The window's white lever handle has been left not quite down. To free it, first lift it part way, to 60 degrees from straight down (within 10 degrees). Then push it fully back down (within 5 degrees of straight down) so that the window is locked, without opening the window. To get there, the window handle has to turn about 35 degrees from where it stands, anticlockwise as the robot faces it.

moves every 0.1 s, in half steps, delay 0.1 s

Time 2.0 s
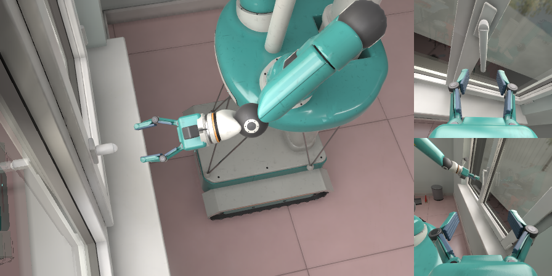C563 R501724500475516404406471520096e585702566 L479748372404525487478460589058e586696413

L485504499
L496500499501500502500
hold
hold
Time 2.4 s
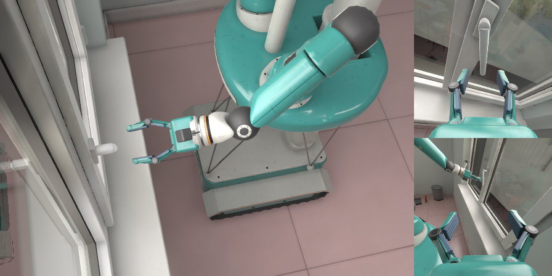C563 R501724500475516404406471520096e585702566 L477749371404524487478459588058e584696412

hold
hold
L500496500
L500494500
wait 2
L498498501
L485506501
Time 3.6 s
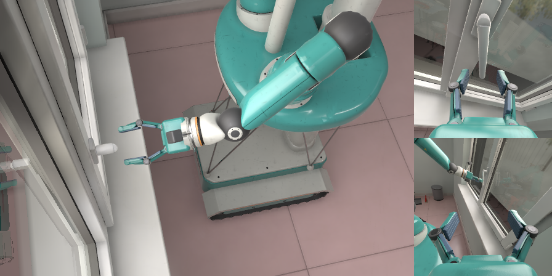C563 R501724500475516404406471520096e585702566 L469752371404524487478459588055e576699406

L468512498
L485504501
hold
hold
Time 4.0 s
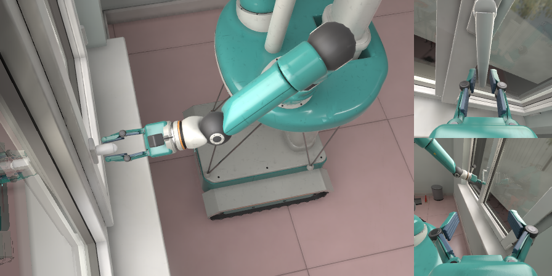C563 R501724500475516404406471520096e585702566 L463755371404524487478459588029e572700404

L502496499500500500471
hold
hold
hold
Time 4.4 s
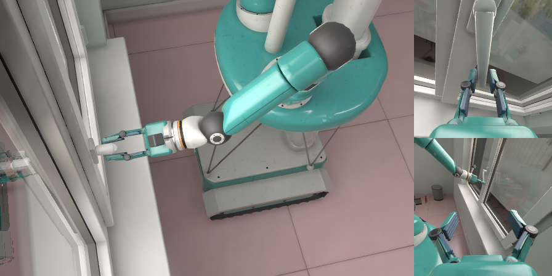C563 R501724500475516404406471520096e585702566 L464755371404524487478459588016e573700404

hold
hold
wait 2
L497494510501500502500
L496488518505500502500
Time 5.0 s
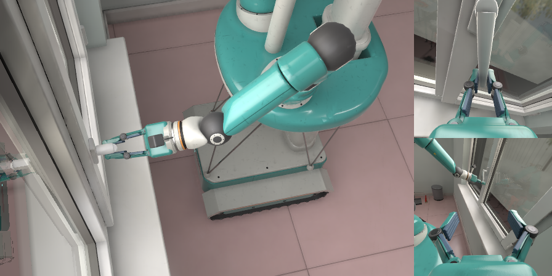C563 R501724500475516404406471520096e585702566 L464755371404524487478458588016e573700404

L493482530515502506500
L491474541526502508500
L488468546536502511500
L488464546536504511500
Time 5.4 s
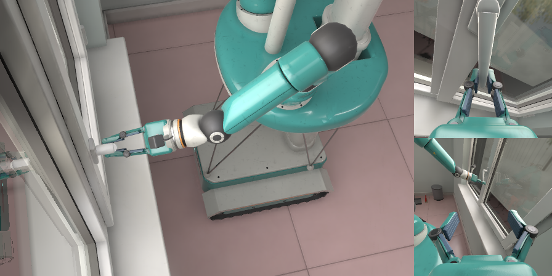C563 R501724499475516405406471520096e585702566 L463754373403523488477447582016e574699405

L490462544534504512500
L489458542534504514500
L491456541534504514500
L490454537534504514500
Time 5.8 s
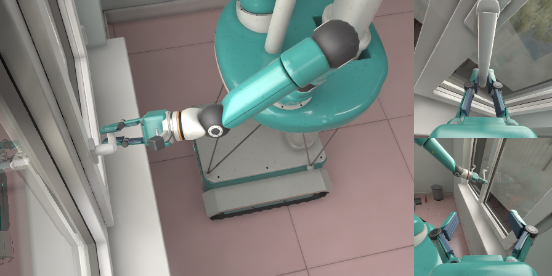C563 R501724499475516405406471520096e585702566 L462750378402520494481428566016e575699407

L491454535531504515500
L493454530528502514500
L494460525519502512500
L495464523511502509500
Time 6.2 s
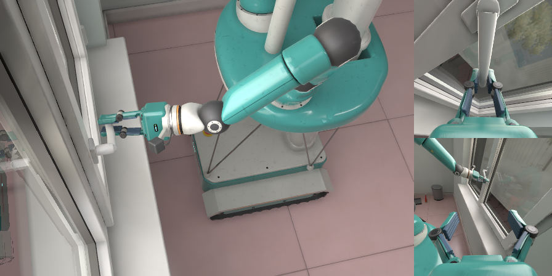C563 R500724499475516405406471520096e585702566 L461746381401516497485415550016e575698407

L496468518507502508500
hold
hold
hold
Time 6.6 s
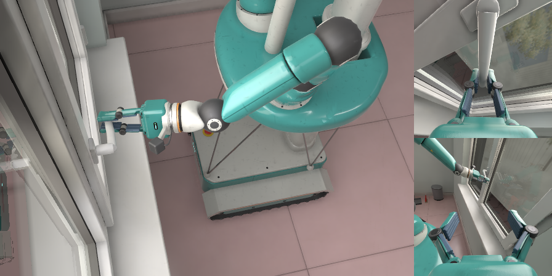C563 R500724499475516405406471520096e585702566 L461745382401515498485413546016e576698407

L498484511498502507500
L499494504494504506500
L501510496486502503500
L503526484478502497500
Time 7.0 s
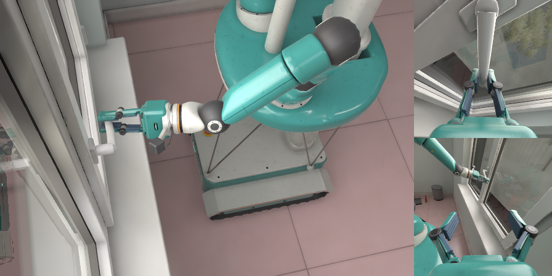C563 R501724500475516404406471520096e585701566 L461745382401512498489414549016e574699406

L506538475467500490500
L509548465461498484500
L510546461461498484500
L511542458461498484500
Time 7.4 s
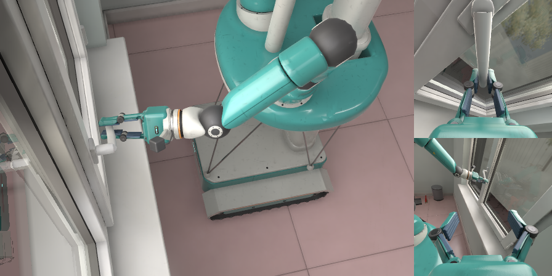C563 R501724501475515404406471520096e585701566 L462749379401516496486428568016e573699405

L512536456461496484500
L512534454459496485500
L512530449459496487500
L514526449459496487500
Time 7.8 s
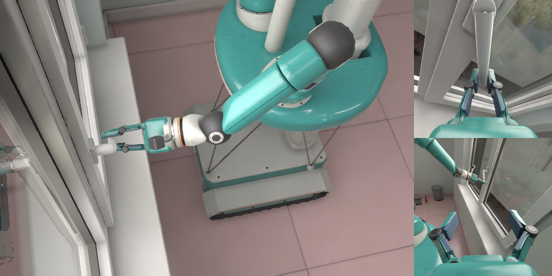C563 R501724501475515404406471520096e585702566 L463754373402521492482450585016e572700404

L513522447459494487500
L515518444459494487500
L515512444459494487500
L515508444460494488500
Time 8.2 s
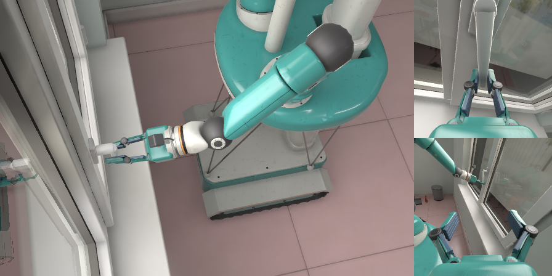C563 R500724501475515404406471520096e585702566 L465757367404524485479476595016e572701403

L513504447464496489500
L513502451470496491500
L511500458477496495500
L509498465484494497500
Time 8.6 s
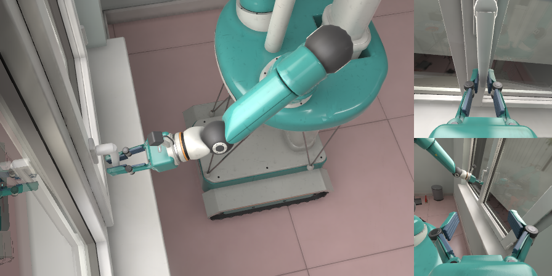C563 R500724501475515404406471520096e585702566 L466757362405526480479496598016e572701402

L508498468489494498500
L509496470490494497500
hold
L508496474496496499500
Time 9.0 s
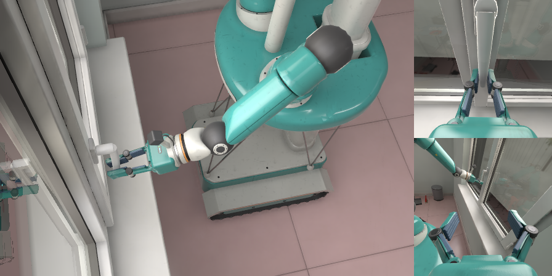C563 R500724501475516404406471520096e585702566 L466757361406526479478500598016e572701402

hold
hold
L505496484498496501513
L504496492500496500537
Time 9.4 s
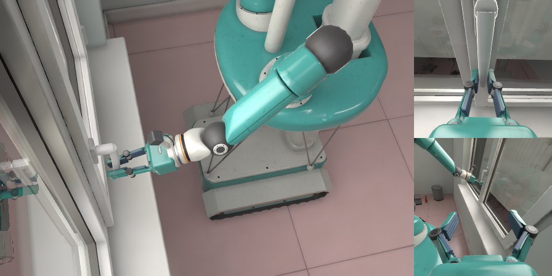C563 R500724501475516404406471520096e585702566 L466757361406526479478500598016e572701402

L505496496500496500500
L508494504501498502540
L519492512500498500540
L536488511500498500540
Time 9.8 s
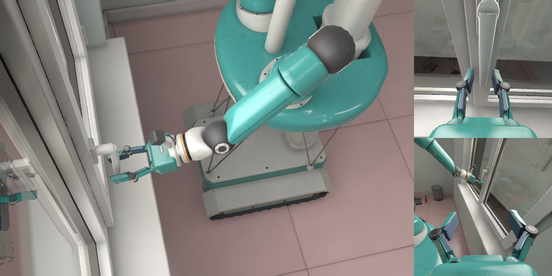C563 R500724500475516404406471520096e585702566 L468757361406526477476500597051e574700404

L560482513500500500530
L575476516500500500531
L583474520
L584476522
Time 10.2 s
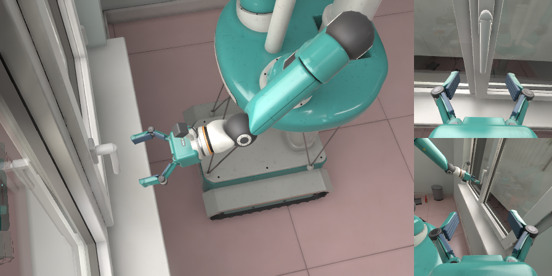C563 R501724500475516404406471520096e585702566 L483753365406525477476500597096e585696412

L572478518
L558482514
L539488510
L523492507
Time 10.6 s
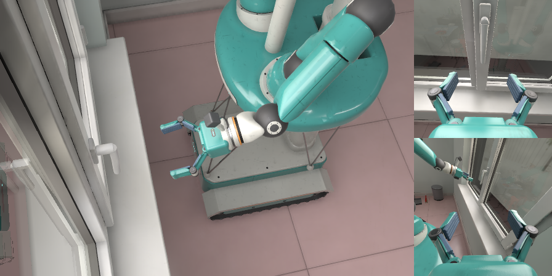C563 R501724500475516404406471520096e585702566 L495749368406526477476500597096e593694423

L510496503
hold
hold
hold
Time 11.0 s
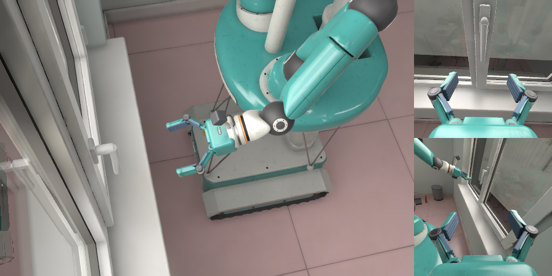C563 R501724500475516404406471520096e585702566 L497749368406526477476500597096e594694424

hold
hold
hold
hold
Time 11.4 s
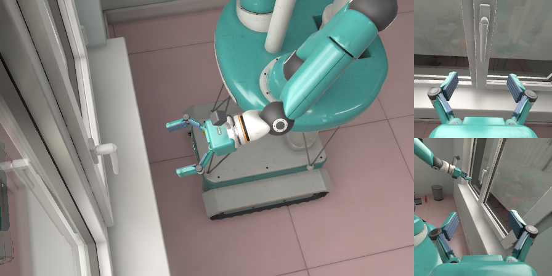C563 R501724500475516404406471520096e585702566 L497749368406526477476500597096e594694424

hold
hold
hold
hold
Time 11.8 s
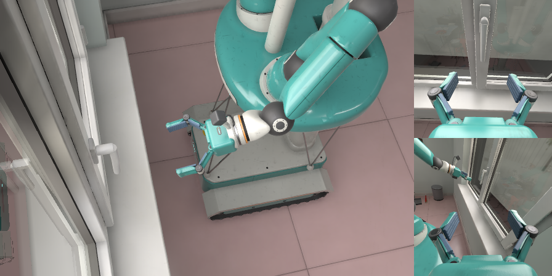C563 R501724500475516404406471520096e585702566 L497749368406526477476500597096e594694424

done
